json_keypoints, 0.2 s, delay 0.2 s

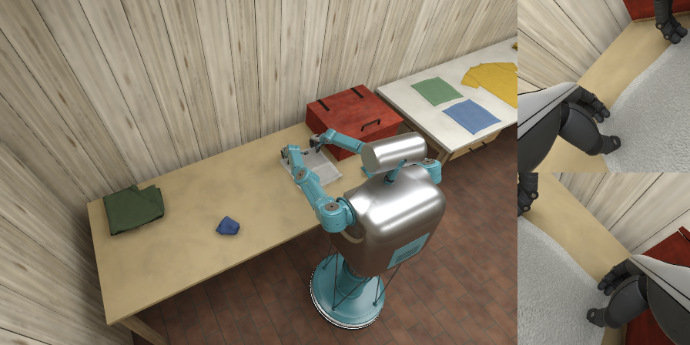R 695 -119 819, 0 0 -100, 100 -1 0, 36, tips 15 21 124, 21 72 125, 4 72 125. L 693 81 821, 0 0 -100, -99 11 0, 36, tips 15 -21 125, 21 -72 125, 4 -73 126. Base. Camera -389 737 2299, 57 -24 -78, -44 -90 -4
{"right": {"points": [694.7, -118.7, 939.4, 666.4, -119.0, 819.5, 722.6, -119.5, 819.4], "thumb": [15.2, 21.0, 124.3], "index": [20.9, 71.9, 125.2], "middle": [4.2, 72.4, 125.3]}, "left": {"points": [693.4, 81.5, 941.4, 665.3, 84.5, 821.4, 721.1, 78.2, 821.3], "thumb": [15.0, -21.2, 124.6], "index": [21.2, -71.8, 125.4], "middle": [4.4, -72.8, 125.8]}, "base": [0.0, 0.0, 0.000]}

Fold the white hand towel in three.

{"right": {"points": [694.7, -118.2, 934.6, 666.5, -118.4, 814.6, 722.7, -118.9, 814.5], "thumb": [15.4, 20.6, 124.1], "index": [21.0, 72.3, 125.3], "middle": [4.1, 72.6, 125.3]}, "left": {"points": [693.0, 81.7, 936.3, 665.0, 84.7, 816.3, 720.6, 78.3, 816.2], "thumb": [15.2, -20.5, 124.5], "index": [21.2, -71.7, 125.4], "middle": [4.3, -72.7, 125.8]}, "base": [0.0, 0.1, 0.000]}
